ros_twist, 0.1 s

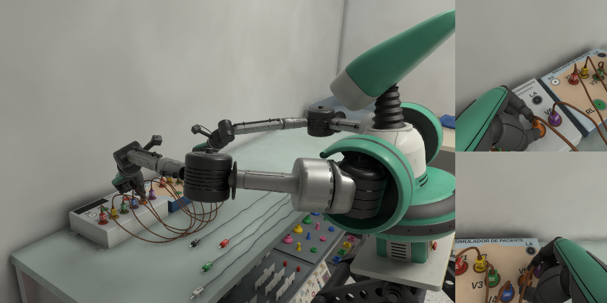R 730 -67 875, 19 32 -93, 87 -50 0, 11, tips 15 28 124, 15 66 125, 7 42 75, -10 40 66, -21 39 59. L 711 205 893, -10 -36 -93, -99 16 4, 0, tips 14 -37 125, 17 -58 126, 6 -45 62, -11 -43 56, -22 -41 51. Base. Camera -114 914 1419, 54 -77 -34, -82 -58 2

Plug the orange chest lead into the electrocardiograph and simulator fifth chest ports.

right_twist: {linear: {x: -0.001, y: 0.001, z: 0.006}, angular: {x: 0.00, y: 0.00, z: 0.00}}
right_gripper: {position: 0.014}
right_thumb: {thumb_x: 0.000, thumb_y: 0.000, thumb_z: 0.000}
right_index: {index_x: -0.009, index_y: -0.006, index_z: 0.009}
right_middle: {middle_x: 0.000, middle_y: 0.000, middle_z: 0.000}
right_ring: {ring_x: 0.000, ring_y: 0.000, ring_z: 0.000}
right_little: {little_x: 0.000, little_y: 0.000, little_z: 0.000}
left_twist: {linear: {x: 0.000, y: 0.000, z: 0.000}, angular: {x: 0.00, y: 0.00, z: 0.00}}
left_gripper: {position: 0.000}
left_thumb: {thumb_x: 0.000, thumb_y: 0.000, thumb_z: 0.000}
left_index: {index_x: 0.000, index_y: 0.000, index_z: 0.000}
left_middle: {middle_x: 0.000, middle_y: 0.000, middle_z: 0.000}
left_ring: {ring_x: 0.000, ring_y: 0.000, ring_z: 0.000}
left_little: {little_x: 0.000, little_y: 0.000, little_z: 0.000}
cmd_vel: {linear: {x: 0.000, y: 0.000}, angular: {z: 0.00}}
